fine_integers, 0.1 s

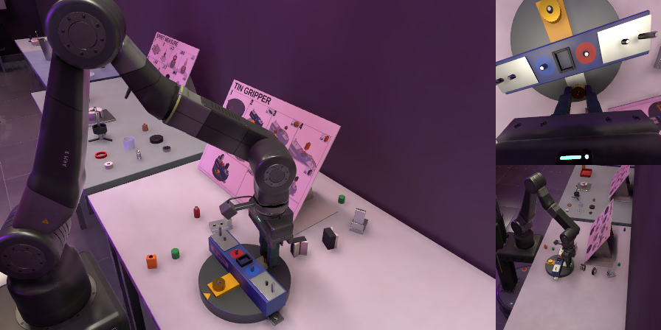R 445 -273 48, 0 0 -100, 25 97 0, 24. Base. Camera 59 -695 613, 53 68 -51, 79 -61 0
44491,-27253,4789,4001,31119,24,2434,0,0,0

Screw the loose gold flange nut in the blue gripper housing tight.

44509,-27201,4723,4206,31097,40,0,0,7,2
